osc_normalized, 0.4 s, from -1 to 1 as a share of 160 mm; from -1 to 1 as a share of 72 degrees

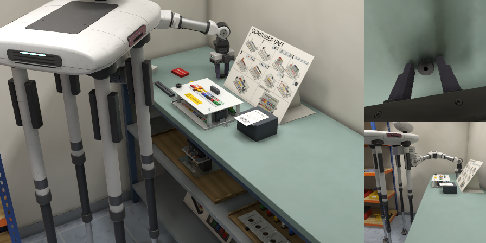R 777 -270 18, 1 0 -100, 76 -64 1, 37. Base. Camera -1425 -893 1077, 81 31 -50, 34 -94 -3

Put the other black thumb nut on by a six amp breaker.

[0.001, 0.001, -0.005, 0.000, 0.000, 0.000, 0.74, 0.000, 0.000, 0.000]
